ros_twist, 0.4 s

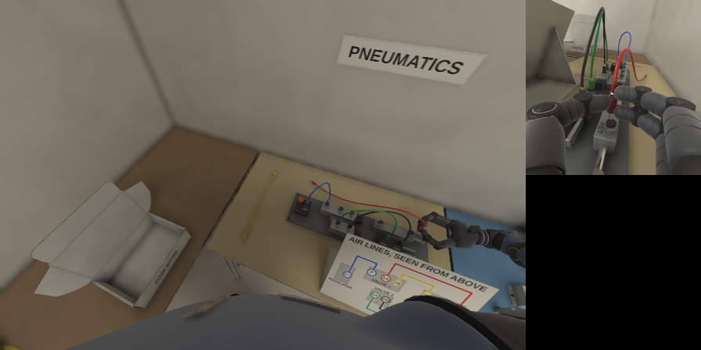R 472 -647 119, 23 96 -15, 97 -23 5, 4, tips 0 -15 159, 15 10 160, -15 12 161. Base. Camera 128 -10 923, 60 2 -80, 2 -100 -1

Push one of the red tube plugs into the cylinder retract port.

twist: {linear: {x: 0.004, y: 0.002, z: 0.000}, angular: {x: 0.00, y: 0.00, z: 0.00}}
gripper: {position: 0.000}
thumb: {thumb_x: 0.000, thumb_y: 0.000, thumb_z: 0.000}
index: {index_x: 0.000, index_y: 0.000, index_z: 0.000}
middle: {middle_x: 0.000, middle_y: 0.000, middle_z: 0.000}
cmd_vel: {linear: {x: 0.000, y: 0.000}, angular: {z: 0.000}}
